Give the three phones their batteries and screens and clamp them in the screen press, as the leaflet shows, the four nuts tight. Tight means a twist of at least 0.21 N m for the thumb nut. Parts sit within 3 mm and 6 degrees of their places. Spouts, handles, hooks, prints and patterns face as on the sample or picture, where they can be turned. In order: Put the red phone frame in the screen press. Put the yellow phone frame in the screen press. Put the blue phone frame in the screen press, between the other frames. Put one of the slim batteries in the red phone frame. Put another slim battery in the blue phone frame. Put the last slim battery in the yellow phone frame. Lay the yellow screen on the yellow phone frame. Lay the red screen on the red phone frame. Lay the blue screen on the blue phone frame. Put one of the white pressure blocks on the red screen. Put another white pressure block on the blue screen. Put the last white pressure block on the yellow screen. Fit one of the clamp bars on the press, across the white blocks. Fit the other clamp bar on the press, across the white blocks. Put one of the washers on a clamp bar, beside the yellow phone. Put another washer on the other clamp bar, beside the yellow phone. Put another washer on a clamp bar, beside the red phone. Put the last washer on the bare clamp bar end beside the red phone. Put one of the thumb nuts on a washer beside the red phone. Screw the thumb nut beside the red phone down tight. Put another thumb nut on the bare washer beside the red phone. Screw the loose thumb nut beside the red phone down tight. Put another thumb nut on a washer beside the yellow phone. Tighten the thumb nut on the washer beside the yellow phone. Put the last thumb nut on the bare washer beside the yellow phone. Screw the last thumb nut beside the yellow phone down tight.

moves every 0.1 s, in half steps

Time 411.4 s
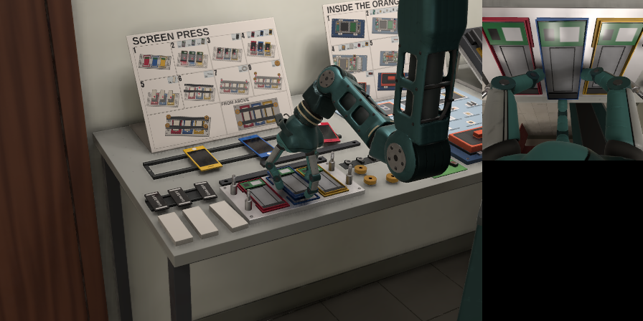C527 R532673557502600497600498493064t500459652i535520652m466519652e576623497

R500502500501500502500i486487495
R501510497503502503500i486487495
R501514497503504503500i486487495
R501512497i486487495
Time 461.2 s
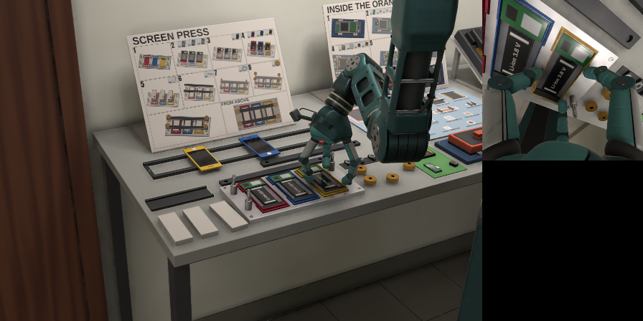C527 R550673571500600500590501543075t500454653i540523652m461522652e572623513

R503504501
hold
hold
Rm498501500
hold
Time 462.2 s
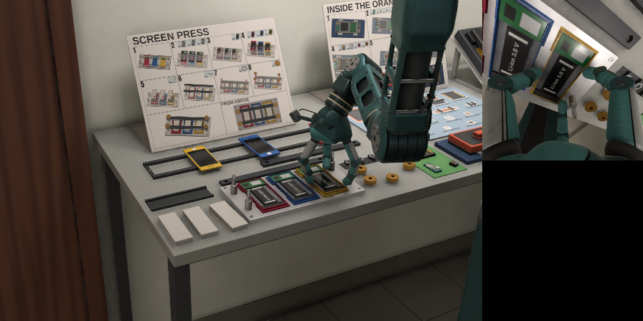C527 R550674571500600500590500543076t500454653i539523652m459523652e572623513

R483482505503504501500
R469474508505500503500
R464476511505496503500i500500499
R464482511505494503500
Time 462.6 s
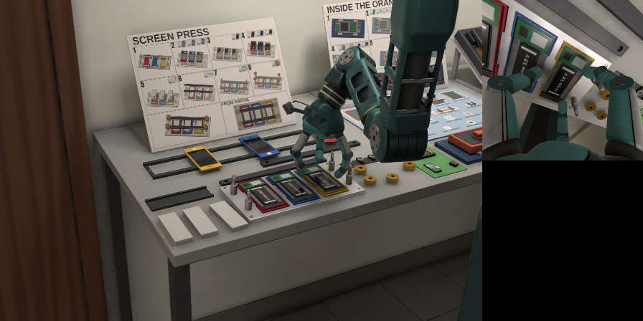C527 R544669572499600503591500542076t500454653i540523653m460523652e571623514

R474490510
R485494507503500501500
hold
R498498501
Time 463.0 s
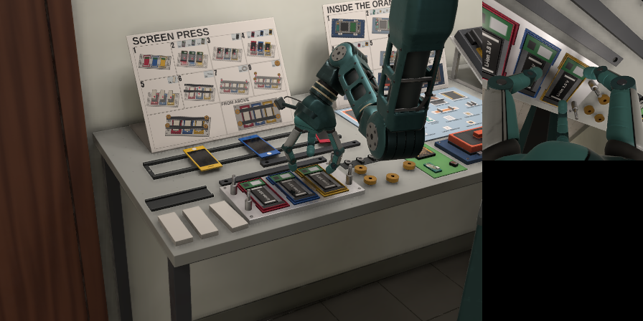C527 R541668574498600505590500543076t500454653i540523652m460523652e570623515

hold
hold
Rt500499500
Rt500494502i505503502m495503502
Rt500483503i515509503m485509503
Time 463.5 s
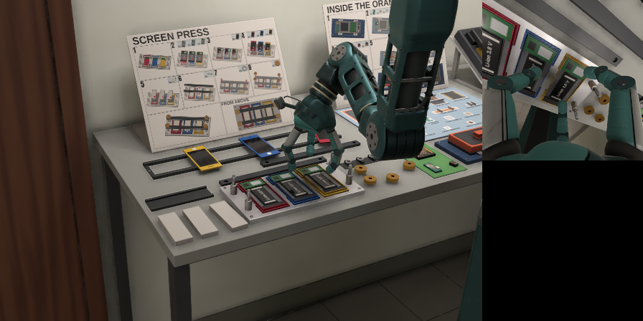C527 R540667574498600505590500543082t500451654i543525653m457525653e570623515

Rt500470501i526515501m474515501
Rt500471499i527516499m473516499
Rt500479497i520511497m480511497
Rt500489498
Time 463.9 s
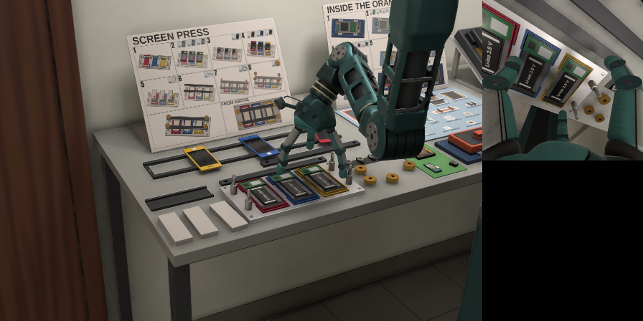C527 R540667574498600505590500543147t500419653i571541653m429541653e570623515

hold
hold
hold
R496490501t500510500i496498500m504498500
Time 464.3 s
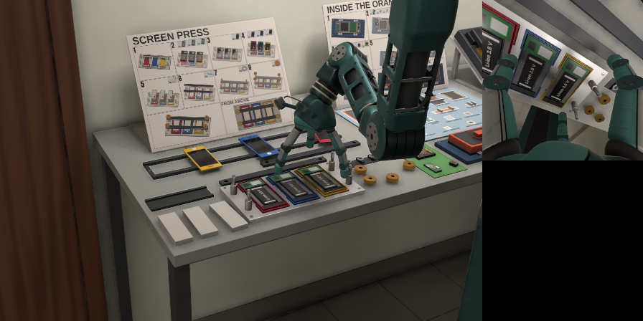C527 R540667574498600505590500543148t500416653i573542652m427542653e570623515

R487482504500502500500t500513500i491495500m509495500
R466478513498506501500i489494500m510494500
R447482519498508501500t500507499i490494500m509495500
R434486523497512499500t500505500i490494500m509495500
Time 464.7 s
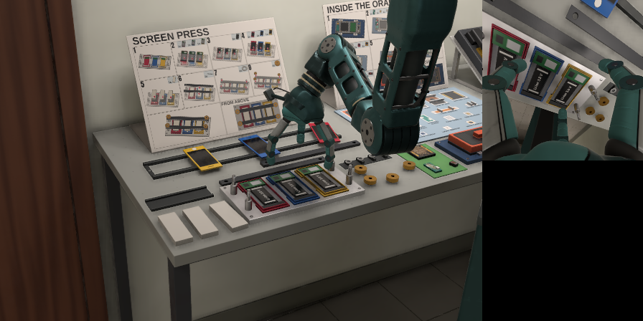C527 R534663576498600504592500540127t500429653i562536653m438536653e568622519

R426490525497514499500t500505500i490494500m510494500
R422494526498516501500t500505500i490494500m510495500
R424498526499516503500t500506500i490494500m509495500
R424500524499518503500t500507500i490494500m510494500
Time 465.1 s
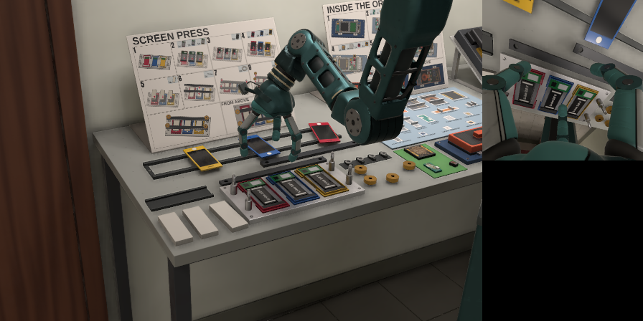C527 R516662582499600502596500528102t500436653i549528653m450529653e562620527

R424500526500520500500t500508500i490494500m510494500
R424500526500520500500t500508500i496498500m509495500
R424504526500520500500t500509500i496498500m504498500
R424506526499522503500t500509500m503498500
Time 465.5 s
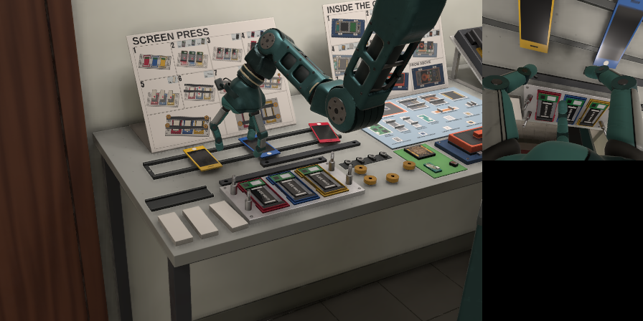C527 R500663588500600501599500513084t500447653i542524653m458524653e554617534

R424510526499522503500t500508500
R426514525500522500500t500500499i495497499m505497499
R430520524500522500500t500504499i491495498m509495498
R445530519500518500500t500501500i499499500m501499500
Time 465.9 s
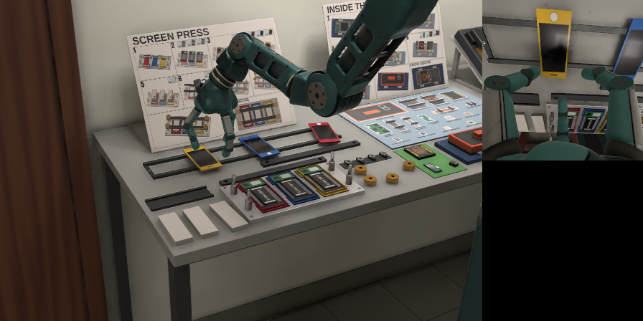C527 R485667593500600500600500497071t500452652i536521651m464521652e545611540

R462538514501512502500t500503500i503502500m497502500
R481532506501506502500i505503501m495503501
R494520502
R500508500
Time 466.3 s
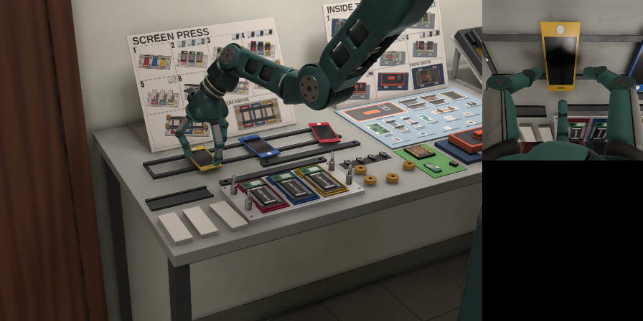C527 R481672594500600500600500493076t500453652i540523652m460523652e541608542

hold
R500500500
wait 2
R497512499
R495524497
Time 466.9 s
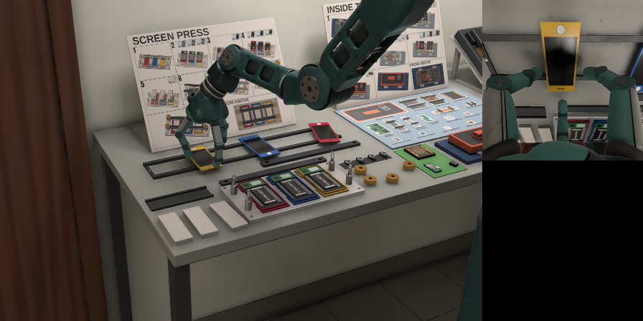C527 R481673594500600500600500493076t500453652i540523652m460523653e541608542

R495526497
R497520499
R500510500
hold
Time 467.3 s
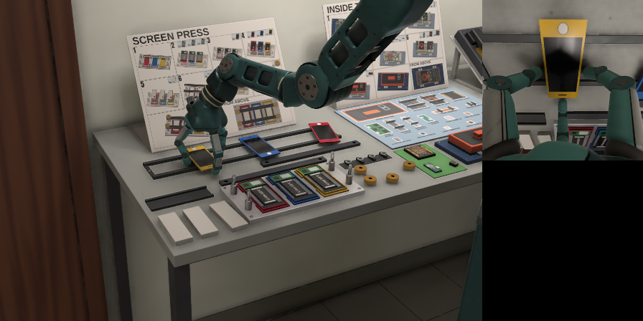C527 R480678594500600500600500493076t500453652i540523652m460523653e540608543

hold
R500500500t500503500i498499500m502499500
Rt500508500i493496500m507496500
Rt500505500i497498500m503498500
Rt500504500i494497499m506497499
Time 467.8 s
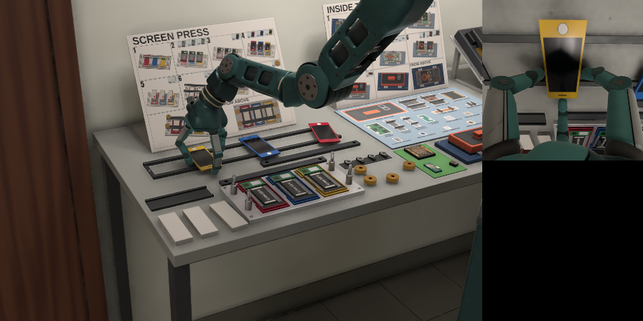C527 R480678594500600500600500493066t500459652i536521652m464521653e540608543

Ri499499500m502499500
Rt500505500i496498500m504498500
Rt500499500i501500500m504498500
Rt500503499i495497499m505497499
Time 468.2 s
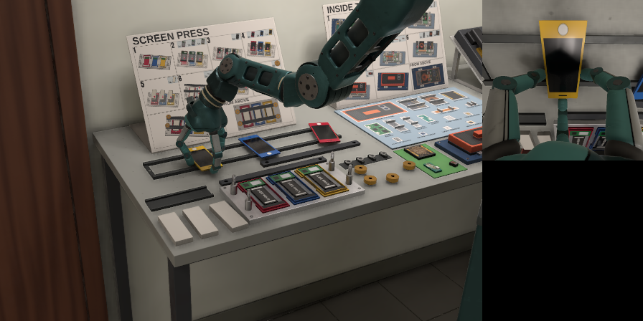C527 R480678594500600500600500493062t500460653i535520652m467519652e540608543

Rt500508498i488493497m510494497
Rt500513497i483490495m513492496
R500498500m512493496
R500486500
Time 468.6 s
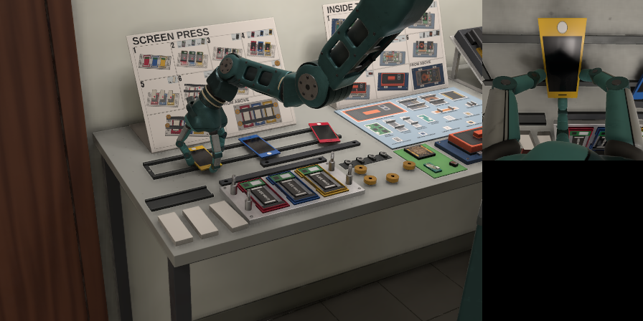C527 R480678594500600500600500493058t500461652i533519652m470517652e540608543

R500470500
R500452500
R502440499t500512497
R500430500
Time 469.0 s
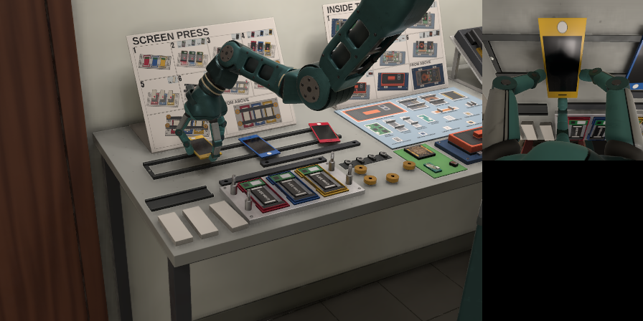C527 R480669594500600500600500493058t500461652i533519652m471517652e541609542

R500426500
R500430500i486490495m510494497
R500442500i486490495
R500460500i486490495
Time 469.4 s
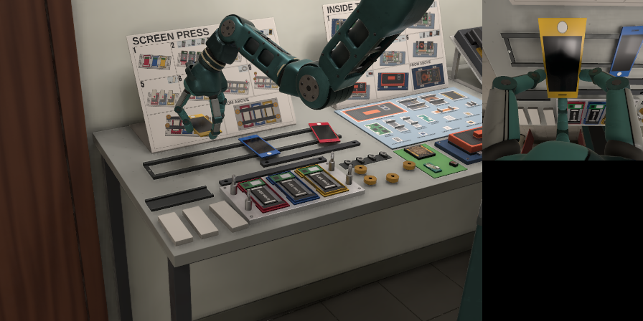C527 R481656594500600500600500493058t500461652i533519652m470517652e540608543

R500476500i486490496
Ri486490496
Ri486490496
Ri486489495
